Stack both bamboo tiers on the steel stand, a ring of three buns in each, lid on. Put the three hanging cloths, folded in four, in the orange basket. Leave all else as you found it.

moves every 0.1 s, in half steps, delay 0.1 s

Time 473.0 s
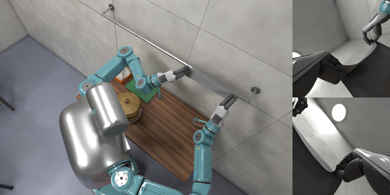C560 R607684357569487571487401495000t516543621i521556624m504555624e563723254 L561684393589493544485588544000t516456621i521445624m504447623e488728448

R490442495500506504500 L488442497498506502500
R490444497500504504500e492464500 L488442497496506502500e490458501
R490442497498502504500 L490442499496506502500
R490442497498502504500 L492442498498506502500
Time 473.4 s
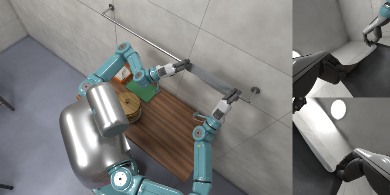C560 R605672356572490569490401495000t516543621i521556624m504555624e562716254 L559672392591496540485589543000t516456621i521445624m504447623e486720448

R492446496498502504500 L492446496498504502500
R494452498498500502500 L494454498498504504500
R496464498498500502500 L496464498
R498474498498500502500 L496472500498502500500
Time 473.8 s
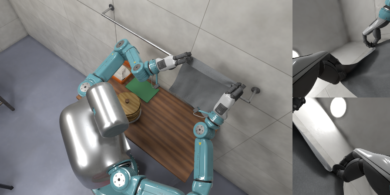C560 R604662356573492568492400497000t516543621i521556624m504555624e560710255 L558662391593499538484589542000t516456621i521445624m504447623e485714447

L498486500
R500496500
L500500500
hold
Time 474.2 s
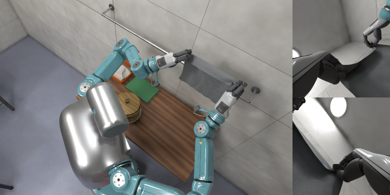C560 R604660356573493568493400497000t516543621i521556624m504555624e560709255 L558660391593499537484589542000t516456621i521445624m504447623e485713446

hold
hold
hold
hold
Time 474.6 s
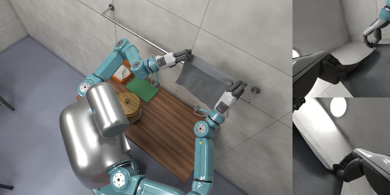C560 R604660356573493568493400497000t516543621i521556624m504555624e560709255 L558660391593499537485589542000t516456621i521445624m504447623e485713446

hold
hold
hold
hold
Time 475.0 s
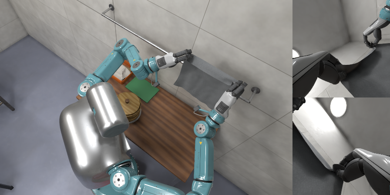C560 R604660356573493568493400497000t516543621i521556624m504555624e560709255 L558660391593499537485589542000t516456621i521445624m504447623e485713446

hold
hold
hold
hold
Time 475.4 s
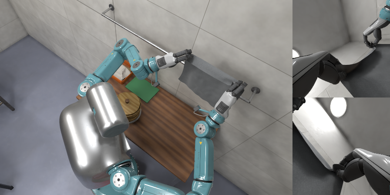C560 R604660356573493568493400497000t516543621i521556624m504555624e560710255 L558660392593499537485589542000t516456621i521445624m504447623e485713447

hold
hold
hold
Re504510502
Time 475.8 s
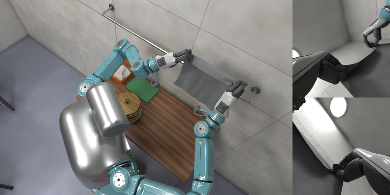C560 R604660356573493568493400497000t516543621i521556624m504555624e560710255 L558660391593499537485589542000t516456621i521445624m504447623e485713446

Re512530505
Re519544515
Re519548517
Re517548517
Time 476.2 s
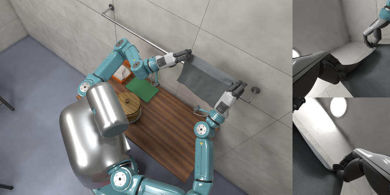C560 R604660356573493568493400498000t516543621i521556624m504555624e563717257 L558660391593499537484589542000t516456621i521445624m504447623e485713446

Re515548521 Le494494502
Re516550527
Re514548529
Re512548531
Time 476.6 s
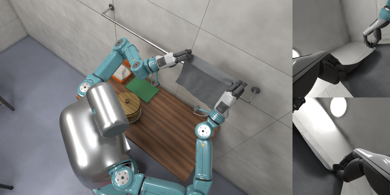C560 R604660356573493568493400498000t516543621i521556624m504555624e566727262 L558660391593499537484589542000t516456621i521445624m504447623e485712447

Re508538526
Re505526520
hold
hold
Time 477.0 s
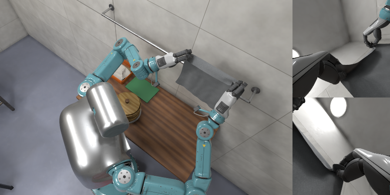C560 R604661356573493568493400498000t516543621i521556624m504555624e567733266 L558660391593499537484589542000t516456621i521445624m504447623e485712447

hold
hold
hold
hold
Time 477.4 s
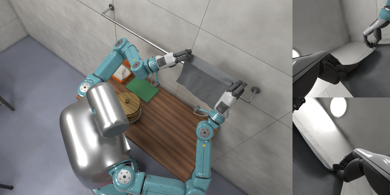C560 R604660356573493568493400497000t516543621i521556624m504555624e567733266 L558660391593499537485589542000t516456621i521445624m504447623e485712447

hold
hold
hold
hold
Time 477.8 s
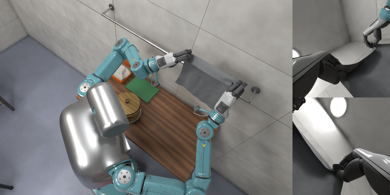C560 R604660356573493568493400497000t516543621i521556624m504555624e567733266 L558660391593499537485589542000t516456621i521445624m504447623e485712447

hold
hold
hold
hold
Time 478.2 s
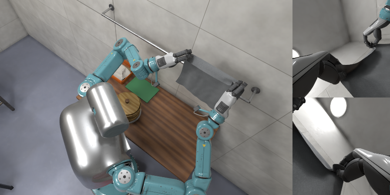C560 R604660356573493568493400497000t516543621i521556624m504555624e567733266 L558660391593499537485589542000t516456621i521445624m504447623e485712447

hold
R500512500494498504500 L500512500496500506500
R500526500489496509500 L500526500493498510500
R500542500485496511500 L500542500489496515500
R502554500481494513500 L502554500485494517500
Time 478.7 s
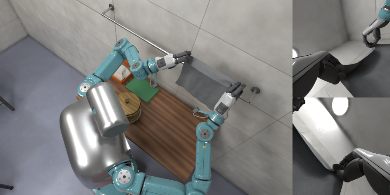C560 R604666356571501570498400504000t516543621i521556624m504555624e567732262 L558666392592506538478590537000t516455621i521445624m504447623e486713446

R502558502477492517500 L502560502483494519500
R502560502477492517500 L502562502483494521500
R502564502477494517500e486482461 L500564502483494521500e512510495
R502566502477494515500e486484465 L502566502483494519500e512512495
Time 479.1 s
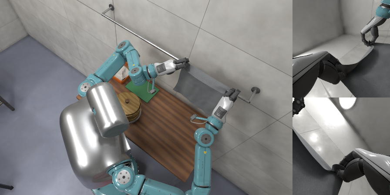C560 R604681356566524572510403523000t516543621i521556624m504555624e564729254 L558681392588526540462590524000t516455621i521445624m504447623e488716445

R500568500479494515500e486488469 L502570502483496519500e510516495
R502572502479494515500 L502574502483496519500
R502576502479494517500 L502574502485494519500
R502578502479494515500 L502578502485494519500
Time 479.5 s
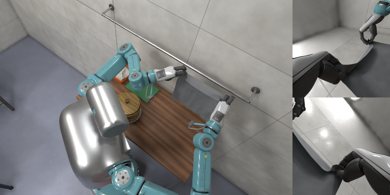C560 R604698357559542569520409538000t516543621i521556624m504555624e561728248 L558698392582542539450586512000t516455621i521445624m504447623e491721444

R502578502479494515500 L502578502485494519500
R502578502479494515500 L500578502485496519500e506530500
R502576502479492515500 L500576502485496519500e506526496
R500576502479492515500i499490497 L500576502483494519500e508532496
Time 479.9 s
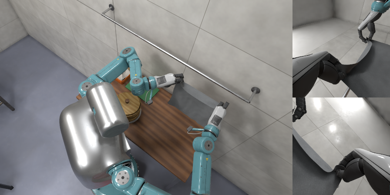C560 R604713357551556565526418550000t517544621i521556624m504554623e560728245 L558713393575555537440580502000t516455621i521445624m504447623e493728444

R500576500479494517500 L500578500483494519500e510538493
R500576500479494517500t501511496 L500576498485494519500e508538496
R500576498477494515500i500490496m500497499 L498576498485496519500e506538492
R498576498477494515500 L498576496483496519500e504540494
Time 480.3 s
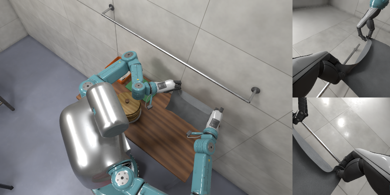C560 R604732356540573556533432565000t517544622i521555625m504553623e559726244 L557732392563571531428569489000t516455621i521445624m504447623e494736443

R498576498479494515500t501512495 L496576498483494519500e502540496
R498576498479494515500i499489496 L498576498485494519500e500540496
R498578496479494515500m501498500 L498576496485496519500e498542496
R498576496479494517500e505494512 L498578496485496519500e496542494
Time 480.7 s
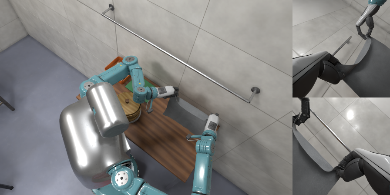C560 R603747355530583547536445575000t517544622i521555625m504552623e560726245 L556747391553581525421558480000t516455621i521445624m504447623e494745442

R498576496479494517500e507496514 L498576496485494519500e494542496
R498574496479494515500t501513495m500498499e507500516 L498574496485494519500e494540494
R496572496481494513500i499489495e509506515 L496570494485496517500e490540497
R498564496483494511500e509506515 L498564494487496515500e490536497
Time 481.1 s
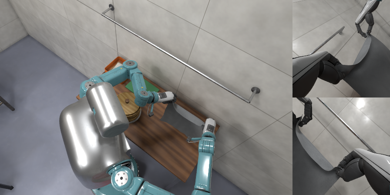C560 R602763354518592535538461584000t517544622i521555625m504552623e561726248 L555763390541589518415545472000t516455621i521445624m504447623e493754441

R498550496487496509500i499488495m500497499 L498550496491496511500e492526498
R498536496490498507500 L498536496493498508500
R500518498494500504500 L498518498
hold
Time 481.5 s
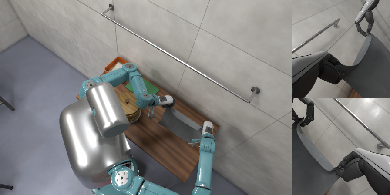C560 R601771353513595528538469587000t516544622i520556625m504552624e562727251 L555771389535593513413537468000t516455621i521445624m504447623e491758440

hold
hold
R500500500
hold
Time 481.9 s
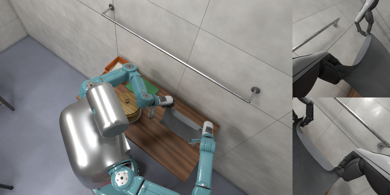C560 R601771353513595528538469587000t516544622i520556625m504552624e562727251 L554771389535593513413537468000t516455621i521445624m504447623e491758440

hold
hold
hold
hold
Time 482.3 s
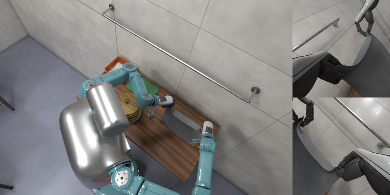C560 R601771353513595528538469587000t516544622i520556625m504552624e562727251 L555771389535593513413537468000t516455621i521445624m504447623e491758440

hold
hold
hold
hold
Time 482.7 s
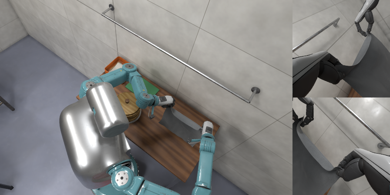C560 R601771353513595528538469587000t516544622i520556625m504552624e562727251 L555771389535593513413537468000t516455621i521445624m504447623e491758440

hold
hold
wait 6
R502502502500502500500 L502502502500496500500
R504504502500504500500 L504504504500494500500
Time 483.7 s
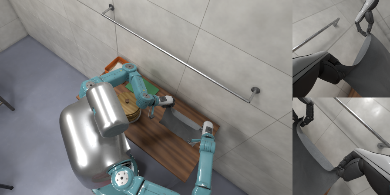C560 R601771353513595528539469587000t516544622i520556625m504552624e563727251 L555771389535593513413538467000t516455621i521445624m504447623e491758440

R506506504500506500500 L504506506500492500500
R506506504500506500500 L504508506500492500500
R506508504500506500500 L504508506500492500500
R508508504500506500500 L502508506500492500500
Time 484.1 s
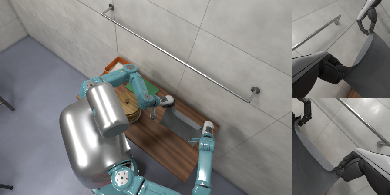C560 R603773354514595528543469585000t516544622i520556625m504552624e563728252 L556773391534593516416538461000t516455621i521445624m504447623e492759439

R508510504500506500500 L502510506500492500500
R506510506500506500500 L504510506500492500500
R504510506500506500500 L504508506500494500500
R506508504 L502508506500496500500
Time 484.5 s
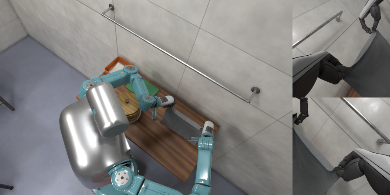C560 R604775355515595527546469583000t516544622i520556625m504552624e564729253 L556775392533593517418538457000t516455621i521445624m504447623e493760438

R506508504500502500500 L502510506500496500500
R506510504 L502510508
R504510504 L504510506
R504510504 L502510506
